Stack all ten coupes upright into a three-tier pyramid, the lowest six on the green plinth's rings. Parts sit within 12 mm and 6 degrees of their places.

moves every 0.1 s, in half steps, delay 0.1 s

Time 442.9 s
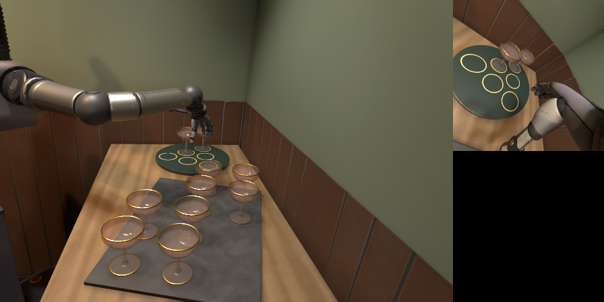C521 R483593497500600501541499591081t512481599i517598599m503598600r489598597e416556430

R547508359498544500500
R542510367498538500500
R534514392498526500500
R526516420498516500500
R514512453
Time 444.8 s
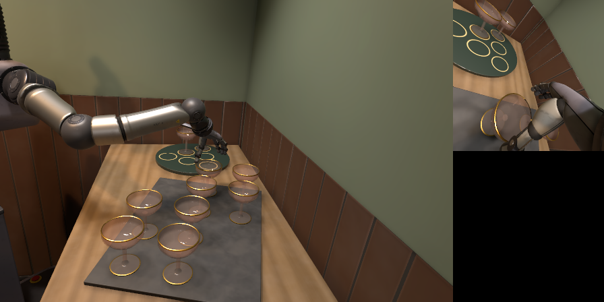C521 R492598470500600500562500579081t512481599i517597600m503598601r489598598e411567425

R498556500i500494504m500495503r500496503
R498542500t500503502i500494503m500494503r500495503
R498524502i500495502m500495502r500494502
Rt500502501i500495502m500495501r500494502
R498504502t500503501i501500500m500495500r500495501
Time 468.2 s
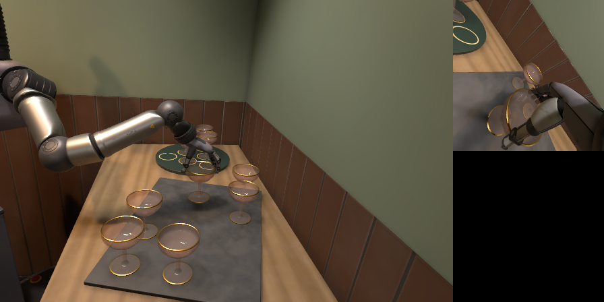C521 R487597454499600500594501535081t513489603i518589604m503586606r489584603e402578420

R507494655502492500500
R507494655502492500500e560412530
R505496655502492500500
R504498657502490500500
R504500657502490500500
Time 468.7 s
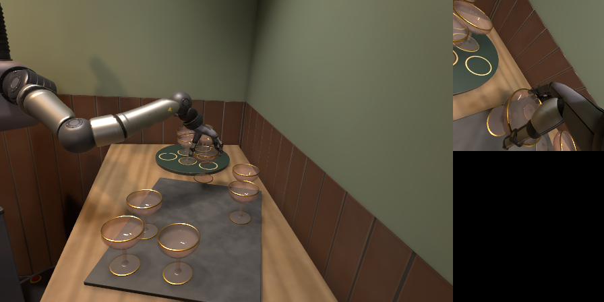C521 R489596484498600500591501541081t511489603i518588605m503585606r490584603e413562427

R507500655500490500500
R507500649500492500500
R507500643500494500500
R505504621t501531504i498485503
R501506594
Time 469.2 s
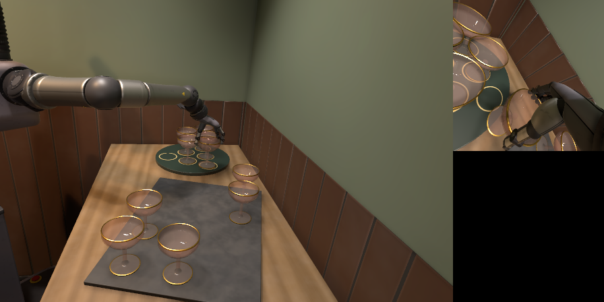C521 R490597513498600500589502546081t511489603i518588605m503585606r490584603e423539447

R500506558
R498502530
hold
hold
hold
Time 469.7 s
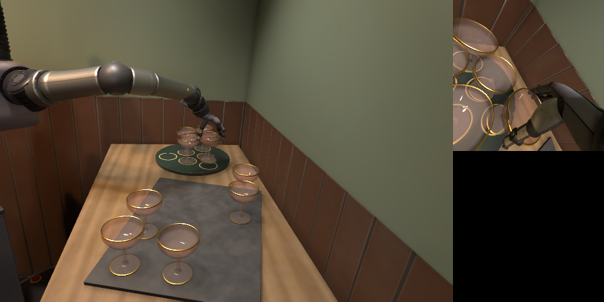C521 R491598522498600500589502546081t512489603i518587605m503586606r490584603e424536455

hold
hold
hold
R496496498
R494496498
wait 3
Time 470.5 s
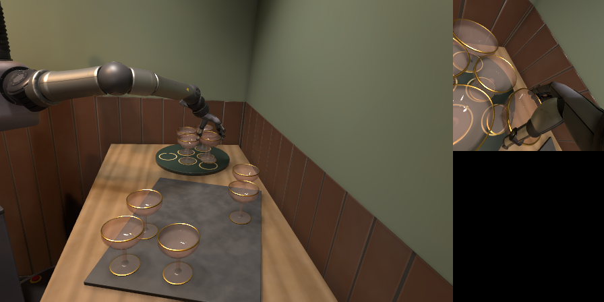C521 R491598522498600500589502546081t512489603i518587605m503586606r490584603e424536454

hold
R498508502496498498500
R500520504492498497500
R500530506
R498532504
R498526502
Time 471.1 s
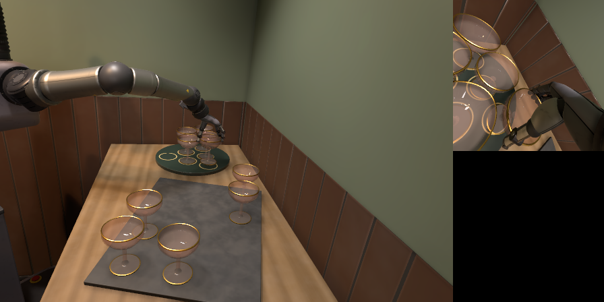C521 R491601523499600497588502547081t512489603i518587605m503586606r490584603e425536457

R498520500
Rt500529504i499487503m500489501
Rt500522504i499491503m500492501r501496501
Rt500507502i500497501m500497500r500499500
R498502500500498500500t500499500i500499500m500501500r500501500
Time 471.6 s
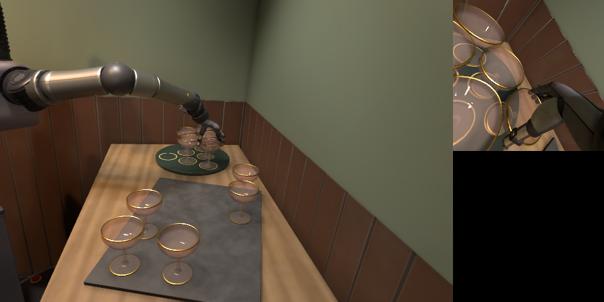C521 R491604523499600497588502547081t512489603i518589604m503586606r490584603e425537458

Rt500498500i500501500m500502500r500502500
Rt500498499i500502499m500504499r500503500
Rt500498499i500503499m500505499r500505499
Rt500493495i500509494m500511494r500511495
Rt498493495i500508495m500508496r500510495
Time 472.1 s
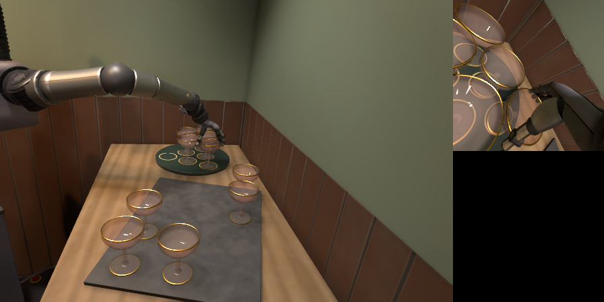C521 R491605523499600497588502548081t513484601i518592603m503591605r490589602e425537457

R498494500t500495496i500505496r500508496
R496472500502500498500t501500500
R494448496504502498500t501502501
R490436475506500498500t500502501i500500501
R480436446506496498500
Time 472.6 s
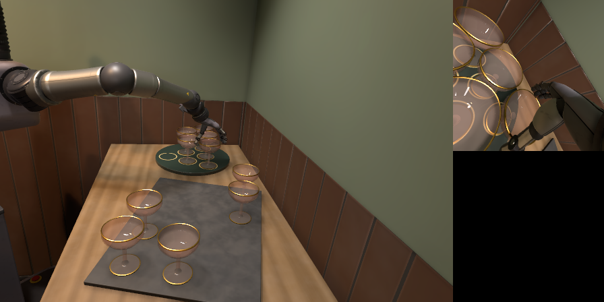C521 R491601522500600498588501547081t513480598i518598599m503598601r490598598e424536454

R468452411504488498500t500501500m501500499
R458468385502480500500
R449482370500476500500e448656366
R446490366500474502500e434680391
R448494360500474500500
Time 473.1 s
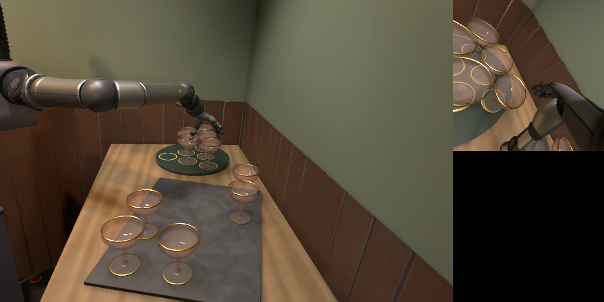C521 R484593504500600501583499556081t513481598i518598600m504598600r490598598e416556430

R449494352498474500500
R449496350498474500500
R449498348498476500500
R449500348498476500500e426574468
R449500350498474500500e432558473
